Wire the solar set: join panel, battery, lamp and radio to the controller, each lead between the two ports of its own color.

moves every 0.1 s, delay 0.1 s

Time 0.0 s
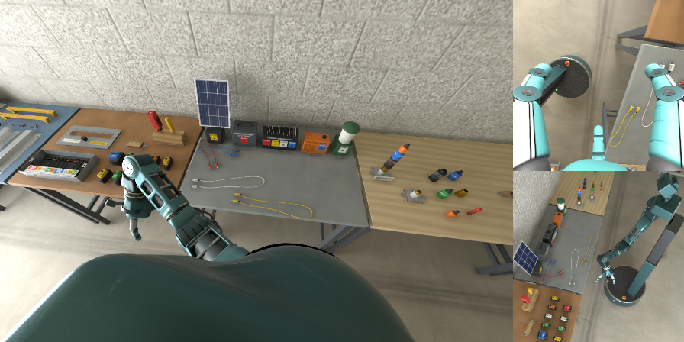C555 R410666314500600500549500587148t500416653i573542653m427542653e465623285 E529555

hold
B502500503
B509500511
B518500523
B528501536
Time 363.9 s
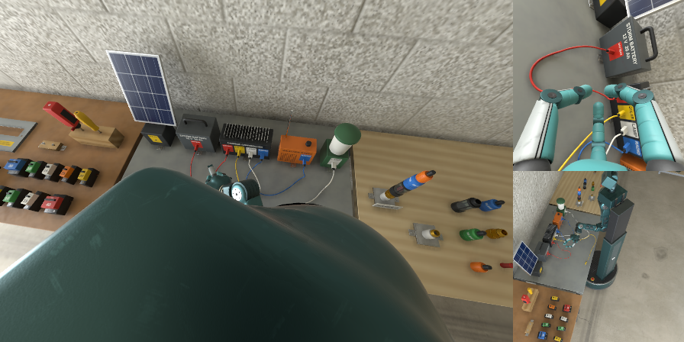C564 R454667322449552568557461572022t500480651i516509651m483510651e513645235 E541564

R470504461503469503500m497502502
R472505457503469503500
R475506453503470502500
R479508450503472502500
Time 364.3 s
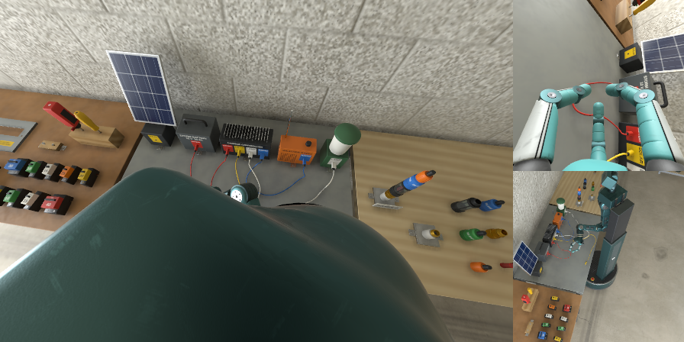C564 R444669306426548547528459587028t500478652i519511652m481511652e514644233 E541564

R484508448503475502500
R489509449502478502500
R495508455502483502500
R500507462501488501500
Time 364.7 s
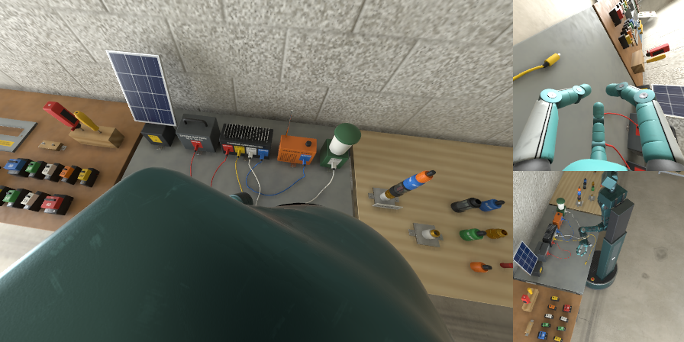C564 R438673283413544522500455589028t500478652i519511652m481511652e517643228 E541564

R502506471501492500500
R502505478500494500500
R502503488
hold
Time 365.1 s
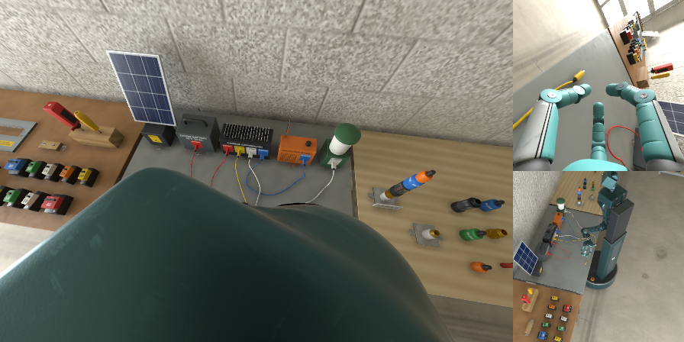C564 R439674275412544516494455589028t500478652i519511652m481511652e521642224 E541564

hold
hold
R495502498500500498500t500501500i499500500m501499500
R491505495500501497500t500503499i496498499m505497498
R487508492499502496500t500502500i499499500m502499500
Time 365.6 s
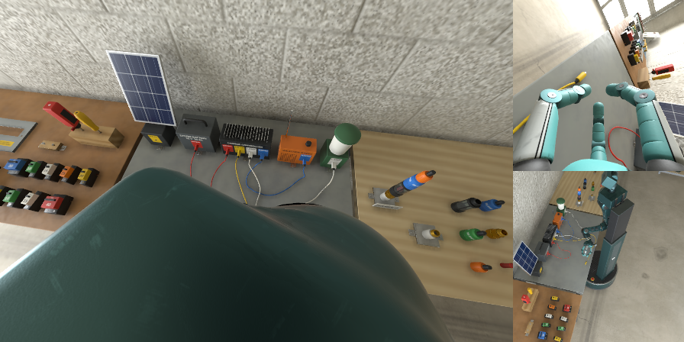C564 R438675275412545516493455589027t500479652i519511652m481511652e522642225 E541564

R485511491499502495500t500501500i499499500m501499500
R485514492499502495500t500504499i495497498m505497498
R487517495499502496500t500499500i501500500m500500501
R491518497499501497500t500503499i497498499m504498499
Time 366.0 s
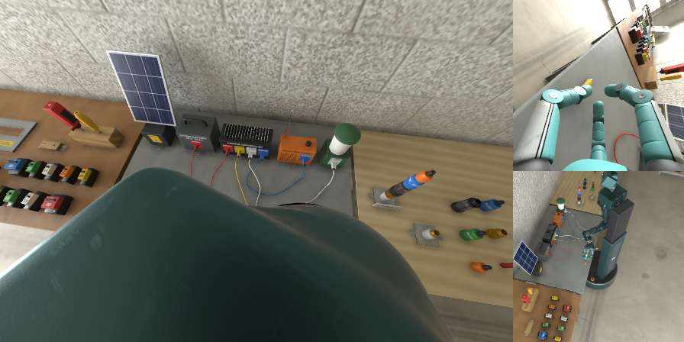C564 R432680271416551518493457590018t500482651i515509651m485508651e524643229 E541564

R494517498t500499501i501501502m498501501
R497513499t500501500i498499500m502499499
R499510500t500500501i501500501m500500501
R500506500t500504501i497498501m503498501
